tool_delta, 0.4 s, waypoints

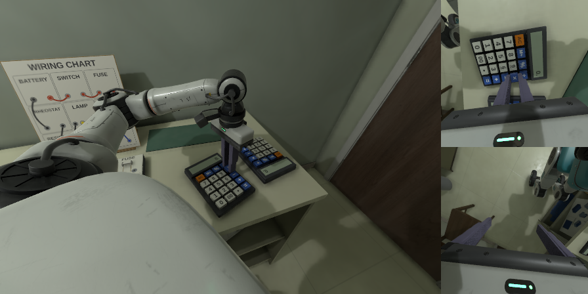R 444 110 -241, 0 100 0, -66 0 75, 128. L 28 387 366, 0 100 0, -60 0 80, 20. Base. Head 49 40. Camera 435, 0 64 77, 100 0 0

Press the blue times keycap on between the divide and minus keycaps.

R500500500 L500500509500500500480 B500500500
